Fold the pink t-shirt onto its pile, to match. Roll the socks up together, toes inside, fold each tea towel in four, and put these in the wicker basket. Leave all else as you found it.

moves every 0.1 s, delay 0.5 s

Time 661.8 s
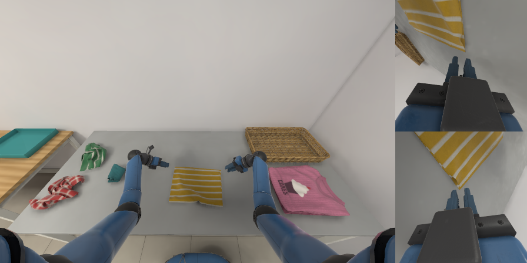C542 R548696374435575516436436543016e565646288 L447696381563574523423555533016e431644291 E500542

L502501502500500501500 B522472533
R503503503499500501500 B527466539
B528464542
B528465541
B524469537
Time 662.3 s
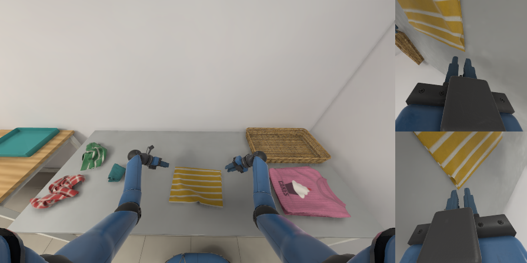C542 R549696375436575516436436542016e566646289 L448695382563574523423555533016e433644293 E500542

B518477528
L498499498 B510486517
hold
hold
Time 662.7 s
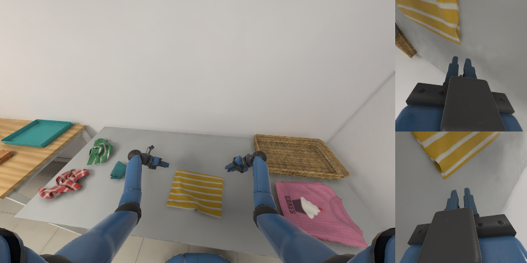C542 R548697374435574515437436543016e565646290 L446696381562575523423554533016e431644291 E500542

hold
hold
hold
R501501501
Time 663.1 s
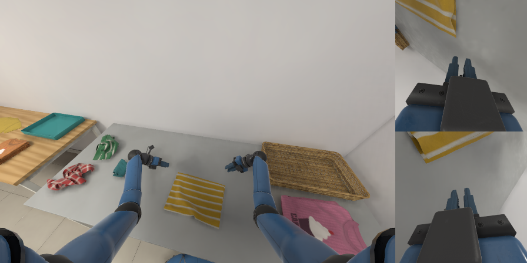C542 R548697374435574515437436543016e564646287 L447696381562575523423554533016e431644290 E500542

hold
hold
hold
R499498499500500499540 L500499497501502501540
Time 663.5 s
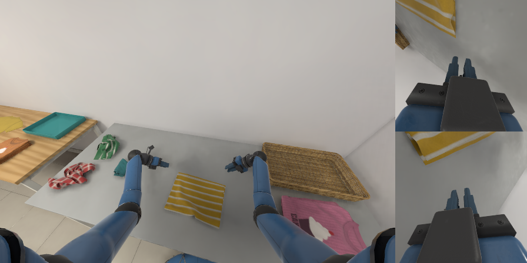C542 R548696374435575515436436543016e565646289 L447696381563575523423554533016e432645291 E500542

R499498500500500499540 L500498496502504502540
R499498500500500498540 L500497494504507503540
R498497499499500498538 L500496491506510504540
R496496499499500497500 L501496488507513505535
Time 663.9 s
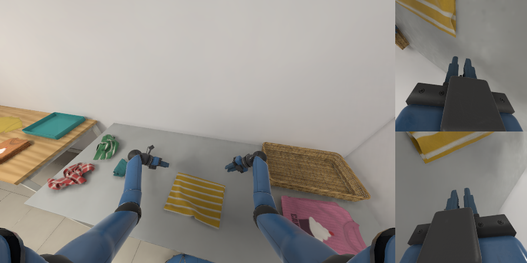C542 R548696374435574515437436543016e565646288 L447696381562575523423554533016e431644291 E500542

R495495499500500496500 L501495486508514506500
R495495498499499496500 L501495486508515507500
R496496498499499496500 L502496485508515507500
R495496499499500496500 L503496486508515507500
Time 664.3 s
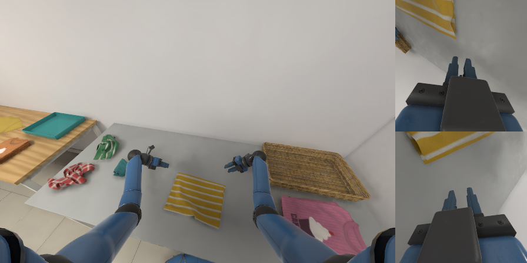C542 R548696374437576515435437543042e564646288 L447695379562576521424550542030e432646289 E500542

R494497499499500496500 L503497486508516507500
R494497498499500496500 L503497486508516506500
R494498498500500496500 L503497486508515506500
R494498498500500497500 L504497486508515506500
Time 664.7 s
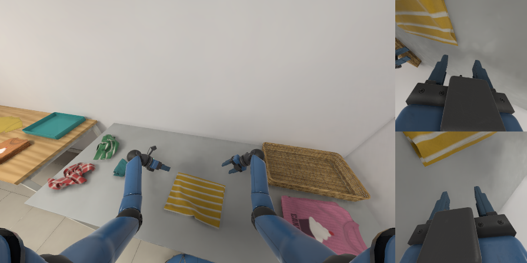C542 R546694373441580513431442544058e562647287 L447693373558579518431536563057e434648285 E500542

R494498498499499497500 L504498486508515507500
R494498498499499496500 L505499486508515507500
R494498499499500496500 L505498487508515506500
R493499498499500496500 L505498487508515506500
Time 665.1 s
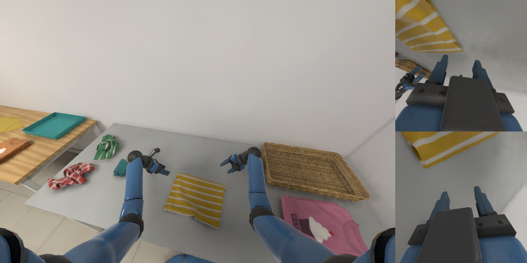C542 R543692373446583513428447544058e560647286 L448692367554583515446521581057e436651280 E500542

R492499498499500496500 L505499486508515507500
R493499498499500496500 L506499486508515507500
R493499498499499496500 L506499486508515506500
R492499498499499496500 L506500487508515506500
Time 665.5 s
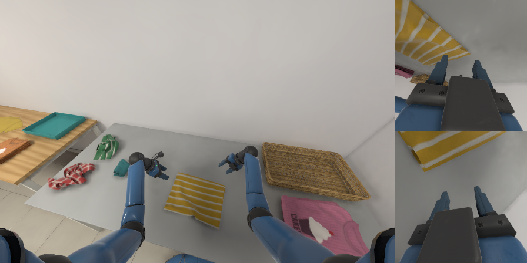C542 R541692372451586511425451544058e558648286 L450691361548586514464505593057e438653275 E500542

R492499498500500496500 L506500487508515507500
R492499498500500496500 L507500487508515507500
R493500497499500496500 L507499487508515506500
R492500497499500496500 L507500486508516506500
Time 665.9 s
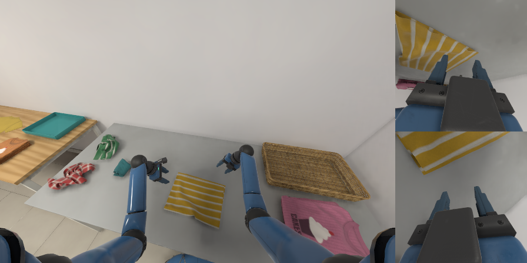C542 R537691371456589510422457545058e556648286 L453690355543589515487490599057e441655268 E500542

R491500498499500496500 L507500487508516507500
R491500498499500497500 L508500487508515507500
R492500498499499497500 L508500487508515507500
R492500497499499496500 L508500487507516506500
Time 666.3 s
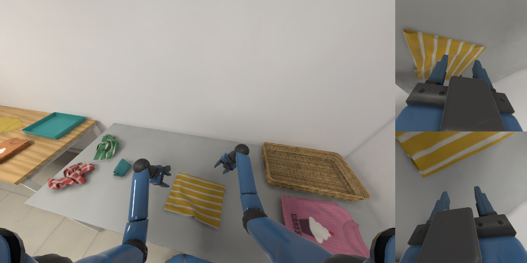C542 R534691370462592509419462545058e553648286 L456690349537591517512478597057e443657261 E500542

R491500497499499496500 L508500487506516506500
R491501497498498496500 L509501486504516506500
R490501497498497496500 L509501486502517506500
R490502497498497497500 L510502486501517506500
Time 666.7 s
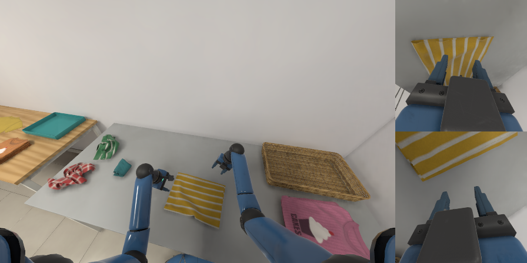C542 R530691369467594507417468545058e551648286 L459690343531593521540467586057e444658254 E500542

R490504497497497497500 L511503486501517506500
R490504497497497496500 L511503485501517506500
R489504496498497496500 L512503485501518506500
R488505496498497497500 L512504486501518506500
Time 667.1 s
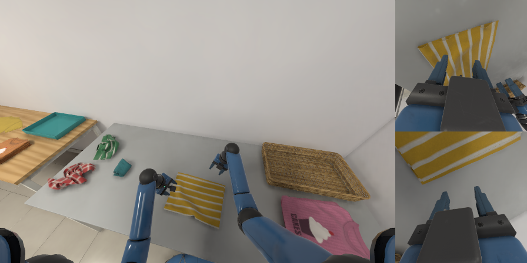C542 R526692368473596504414473544058e548647287 L462691337528594520560466573057e445659249 E500542

R488506496497497497500 L513505486501517506500
R488507497497497496500 L514506485501517506500
R488507496498497496500 L514506485501517506500
R487507496498497497500 L514506486501517506500
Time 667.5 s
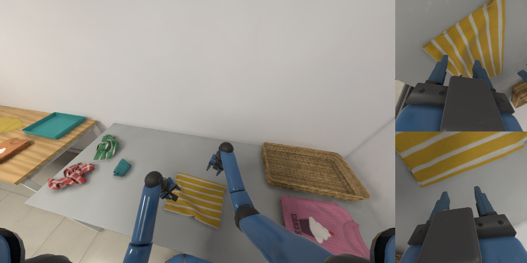C542 R522693367478597499411480541058e545646289 L467692331524596515580472553057e445659246 E500542

R488507496497497497500 L513506487501516506500
R493504498 L509504491501510503500
hold
hold
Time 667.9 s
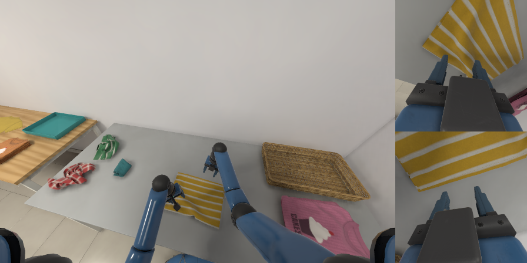C542 R516697365484599494408487537058e542645291 L474695324517598511594481526057e444659243 E500542

L500499500500500500500
hold
hold
R495504499499499498500 L507504495500507503500
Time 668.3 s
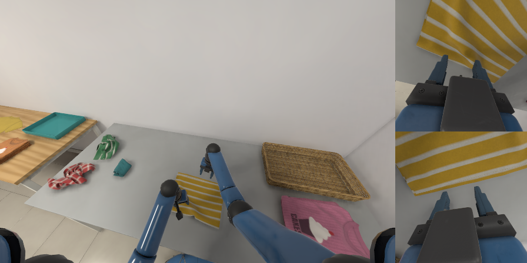C542 R512699364487599491407491534058e540644292 L478696320513599510598485511057e444659241 E500542

R489509497498498497500 L514507490501515505500
R486510497498497497500 L516508487501517506500
R487509496498497496500 L516507486501517506500
R488508496498498497500 L514506488502515505500
R490506497498498498500 L512506490501513504500
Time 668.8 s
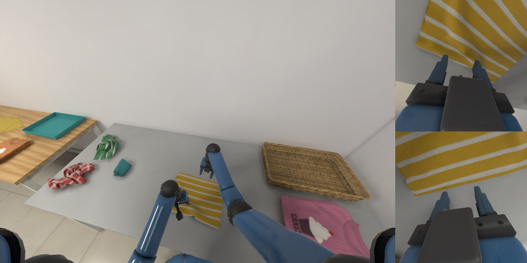C542 R511700364489599490406493534058e539643292 L480697319511599510599489503057e444659242 E500542

R493505498499498498500 L509504492500509503500
R495503499 L506502495500506502500
L503501498500503501500
R499500500500500500500
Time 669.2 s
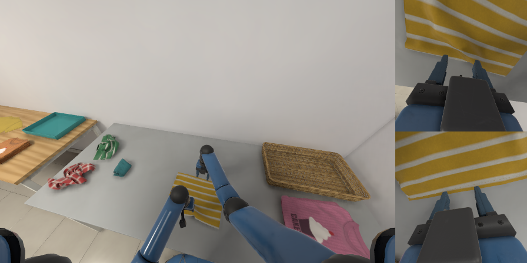C542 R506704363493599487405498530058e535641295 L485700314506599510598496482057e443659241 E500542

hold
hold
R500501500 L500501500
R500502500 L501503500
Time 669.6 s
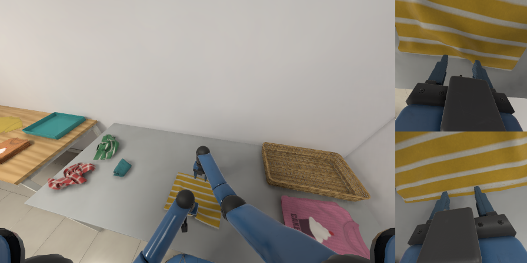C542 R504705362495599486404500529058e533640296 L488702311503599510596500472057e443659241 E500542

R500503501 L501506500
R500504501499501500500 L500508500
R499505501 L500510499501500500500
R499506501500501500500 L500511500
R499505502 L500510500
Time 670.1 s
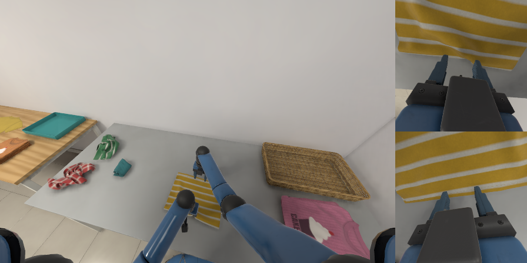C542 R503706362495599486404500529058e533640296 L488702312503599510596500472057e443659241 E500542

R500505502500501500500 L500508499
R500503501 L500506499
R500502500 L500504500
L500502500
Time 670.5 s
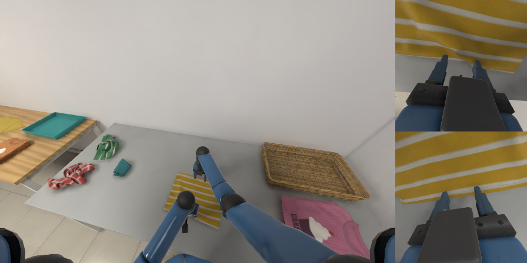C542 R503708363495599485405500530058e533639297 L489706311503599510596500472057e442659240 E500542

hold
R500500500
hold
L500500500
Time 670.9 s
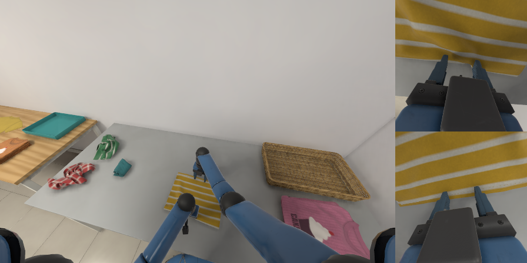C542 R503710363495599485405500531058e533638298 L489709311503599510596500472057e442659240 E500542

R500501500 L500501500
R499503499 L500502500
R499503499 L500503500
R500503499 L500503500
R500503500 L500503500
R500503500 L500502500
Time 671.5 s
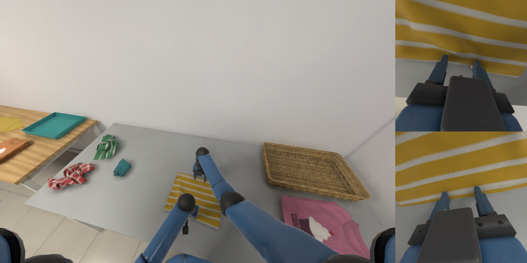C542 R503710363495599485405500531058e533638298 L489710312503599510596500472057e442659240 E500542

R500503499 L500503500
R500504499 L500503501
hold
hold
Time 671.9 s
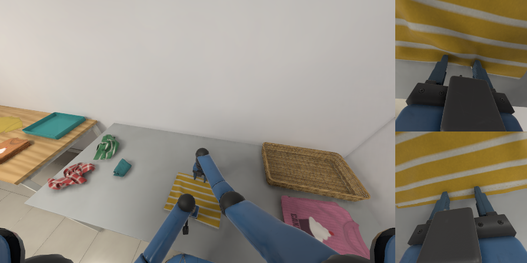C542 R503712363495599485405500531058e532637299 L489711312503599511596500472057e442659240 E500542

hold
L500502501
L500503501
hold
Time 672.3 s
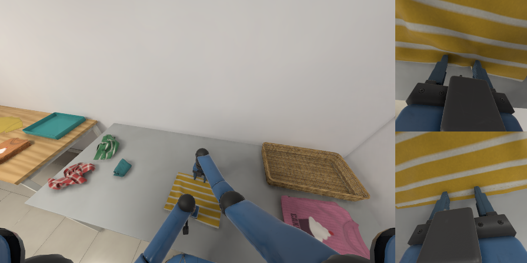C542 R503712364495599485405500531058e532637299 L489712312503599510596500472057e442659240 E500542

L500504501
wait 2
R500503499499500500497 L500503500500500500497
hold
R500504499
R501504499500500500497
R501503499
R501503499499500500497 L500503501500500501497
hold
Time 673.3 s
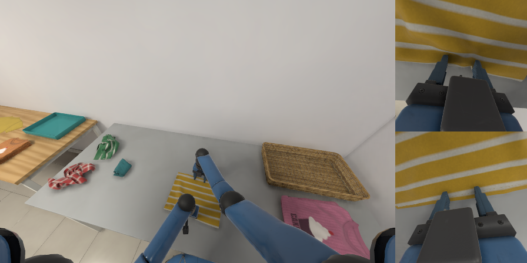C542 R503712364495599485405500531057e532637299 L489712312503599510596500472057e442659240 E500542

R500504499499500500497 L499503500500500500497
hold
R500503499500500500497 L499503500500500500497
hold
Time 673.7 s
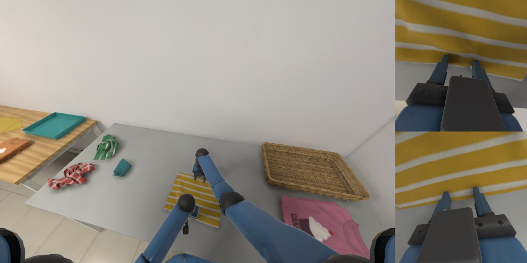C542 R503712364495599486405500531050e532637299 L489712312503599510596500472052e442659241 E500542

R501503499499500500497 L500504500500500501497
hold
R500504499499500500497 L499503500500500500497
hold
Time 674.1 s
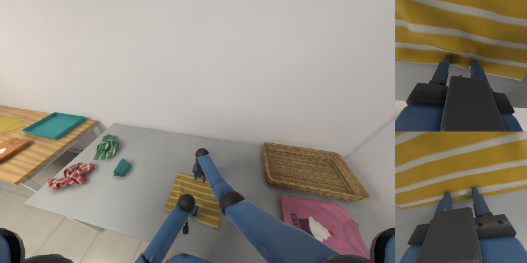C542 R503712364495599485405500531044e532637299 L489712312503599510596500472047e442659240 E500542

R501503499500500500497 L499503500500500501497
hold
R500503499499500500497 L500504501500500500497
hold
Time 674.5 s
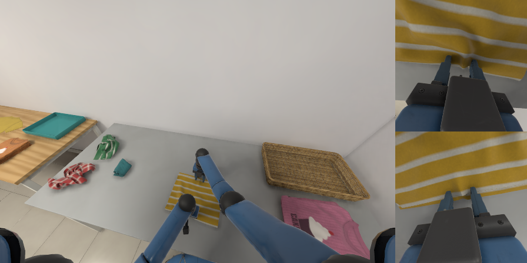C542 R503712364495599485405500531039e532637299 L489712312503599510596500472041e442659240 E500542

R500503500500500500497 L499503500500500501497
hold
R501504499499500500497 L499503500500500500497
L499504500
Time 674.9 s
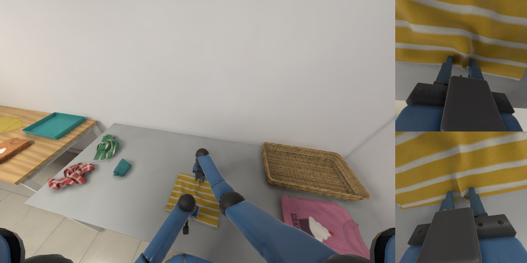C542 R503712363495599485405500531034e532637299 L489712312503599510596500472036e442659240 E500542

R500504499500500500497 L499504500500500500497
hold
R501504499499500500497 L499503500500500501497
hold
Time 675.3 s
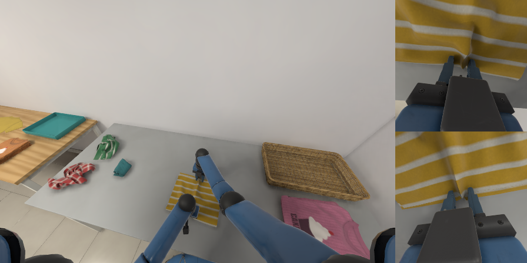C542 R503712363495599485405500531028e532637299 L489712312503599510596500472030e442659240 E500542

R500504500499500500497 L500504501500500500497
hold
R501503499500501500497 L499503500500500501497
hold
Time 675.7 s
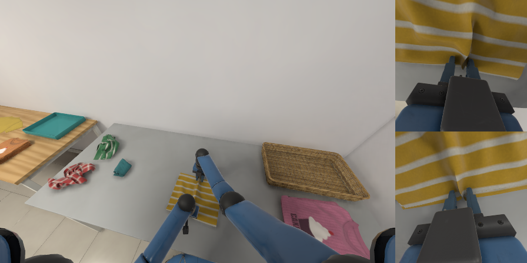C542 R503712364495599485405500531023e532637299 L489712312503599511596500472025e442659241 E500542

R500504499499500500497 L500504500500500500497
hold
R500504499500500500497 L499503500500500500497
hold
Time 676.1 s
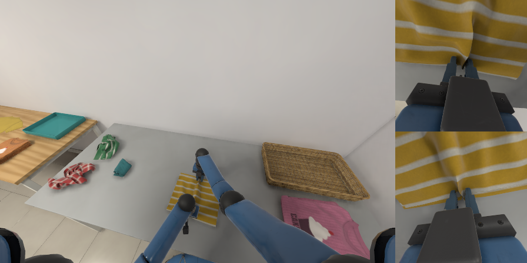C542 R503712364495599485405500531019e532637299 L489712312503599511596500472020e442659241 E500542

R501504500499500500497 L499504500500500501497
hold
R501504499500500500497 L499504500500500500497
hold
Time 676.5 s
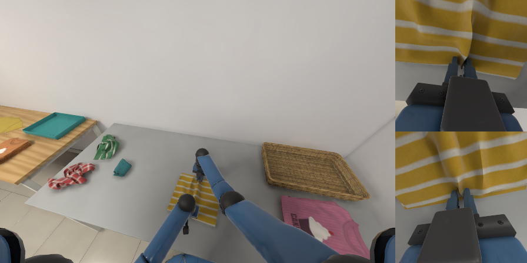C542 R503712364495599485405500531014e532637299 L489712312503599511596500472015e442659241 E500542

R500504499499500499497 L499503500500500501497
hold
R501503500500500500497 L499504500499500500497
hold
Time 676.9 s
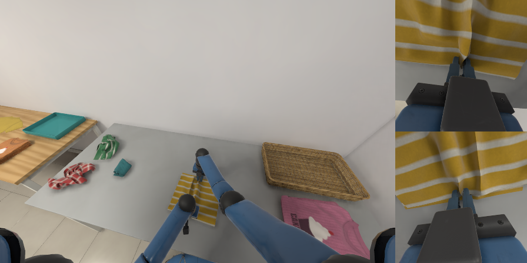C542 R503712364495599485405500531010e532637299 L489712312503599511596500472011e442659240 E500542

R501504499
R501504499499500500500 L499503500
hold
R501504500499500500507 L499503500500500501507
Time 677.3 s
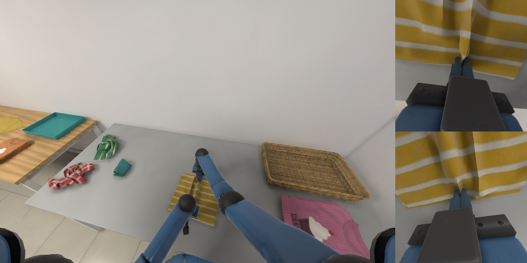C542 R503712363496599485405500531003e532637299 L489712312503599511596500472004e442659241 E500542

hold
hold
hold
hold
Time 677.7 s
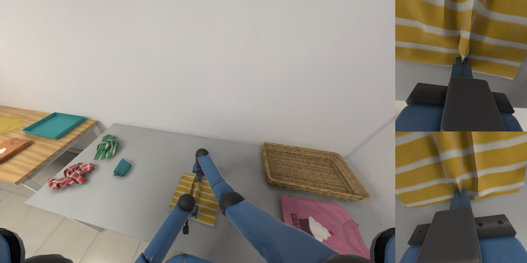C542 R503712363495599485405500531003e532637299 L489712312503599510596500472004e442659241 E500542

hold
hold
R501504499500500499490 L499503500500500500490
hold
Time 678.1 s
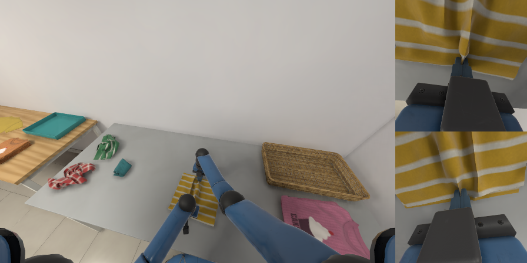C542 R503712364495599485405500531004e532637299 L489712312503599511596500472004e442659241 E500542

R501501499 L499501500
R501499499 L499499500
hold
L500499500
hold
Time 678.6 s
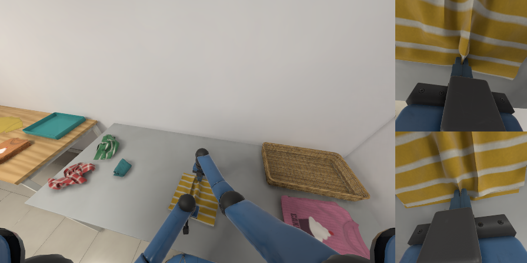C542 R503712363496599485405500531003e532637299 L489712312503599511596500472004e442659240 E500542

hold
hold
hold
hold
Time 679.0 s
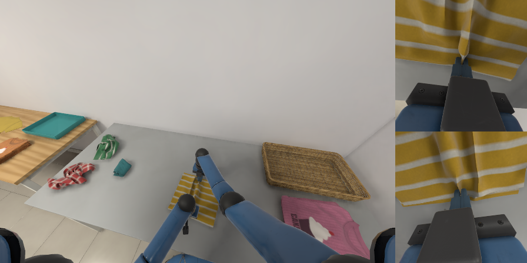C542 R503712363496599485405501531003e532638298 L489712312503599511596500472003e442659240 E500542

hold
R500500501 L500501499
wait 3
R501496500 L500496500
R501491500501500500500 L500491500
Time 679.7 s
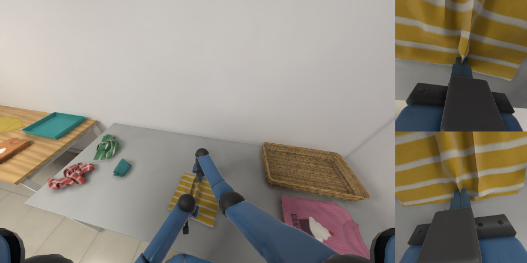C542 R503712363496599485405501531003e532637298 L489712312503599511596500472003e442659240 E500542

R501485501502500500500 L500485501501501500500
R501481501502500500500 L500480502502501500500
R502476501502500500500 L499476502502501500500
R503472501502500499500 L499472503502501500500
R504470502503502500500 L499470504503502501500
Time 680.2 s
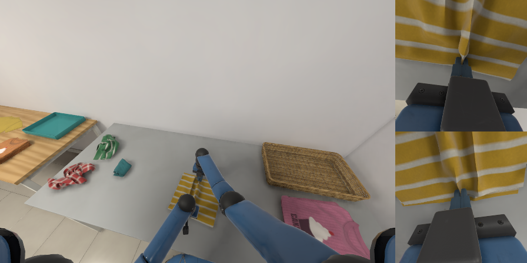C542 R503710363496599485405501531003e533638298 L489711312503599511596500472003e442659240 E500542

R504470503504504500500 L499470505504504502500
R507471503505507501500 L499471506505506502500
R509472502505508501500 L498472507505508503500
R511473502505508502500 L498472508505508504500
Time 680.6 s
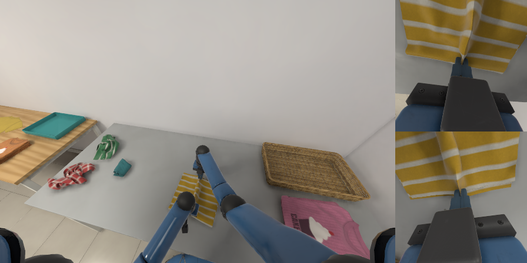C542 R504701364496599488405500531003e534640295 L489701313503599513595501470003e442659241 E500542

R513473502505508502500 L498472509506508504500
R514473502505509501500 L498473510506508504500
R514474503505509501500 L497474510505508504500
R515475503506510502500 L497475512506509504500
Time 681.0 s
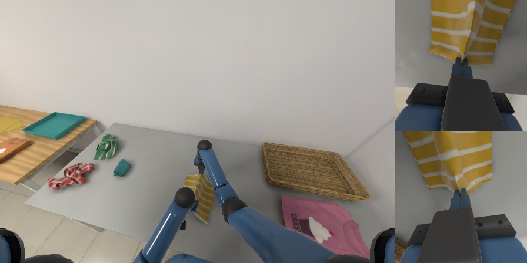C542 R507687365494600497408496539003e536643292 L488687316502598520592506462003e444659243 E500542

R515476502506510503500 L498476513507510505500
R514479502506511503500 L498478514506510506500
R514481503507511504500 L498481514505509506500
R514483502507511505500 L498483515505510507500
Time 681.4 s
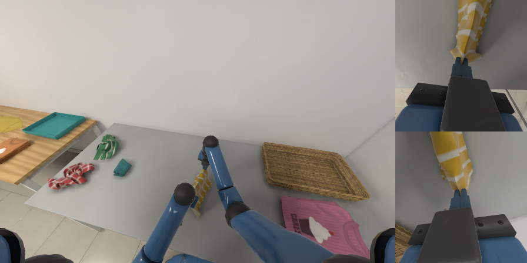C542 R512676366492600505413491549003e538644291 L487676319499596528587514453003e447659247 E500542

R515484502507511505500 L498484516506510507500
R514484502507511505500 L498484518506510507500
R514485502507511505500 L498485518506510507500
R513486502507511505500 L499486519505510507500
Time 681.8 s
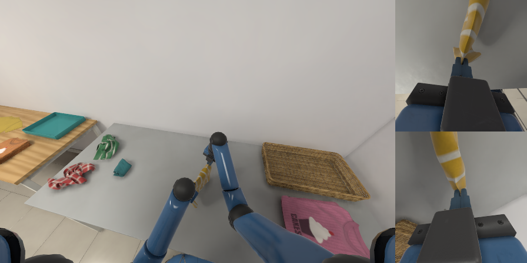C542 R518666367489598516423482561003e542646288 L486666325497593536578525443003e450658252 E500542

R513487503507511505500 L499487520505510507500
R512488503507511505500 L499487520506509507500
R510488503506511505500 L498488520506509506500
R508489503507511505500 L498488520506510506500
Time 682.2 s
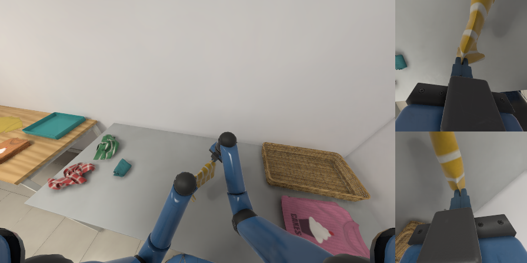C542 R525659368485595529436469570003e545648285 L485659333494589545565538434003e453658256 E500542

R506490503507511504500 L499489520505510507500
R504490504508511504500 L499490521506509507500
R503490505508511504500 L498490523506510506500
R504491504508511504500 L498491523506510506500
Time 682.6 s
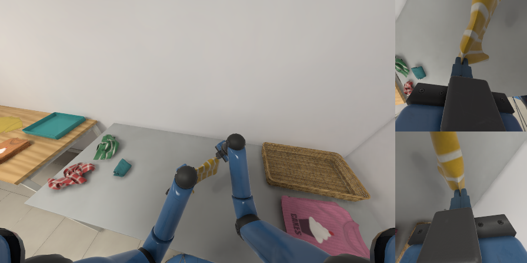C542 R530653369484590541451457576003e548650282 L485654341492585553551549429003e456656261 E500542

R504491504509510503500 L499491523506509505500
R503491504509510503500 L499491523506509505500
R503492504508511504500 L498492523506509506500
R503492504509511504500 L498492524507509506500
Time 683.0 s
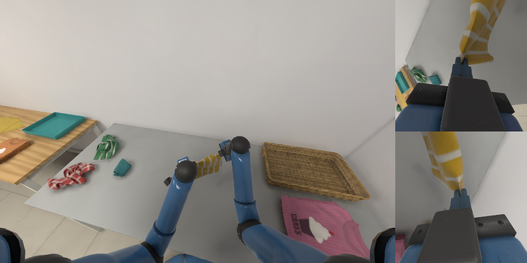C542 R533648371487583554469444577003e548652279 L484649352493578562532560427003e457655265 E500542

R503493504509510503500 L499493525507509506500
R502494503508509503500 L499494523505508505500
R502496503506508503500 L499495519504507504500
R501497502504506502500 L499496514504505503500
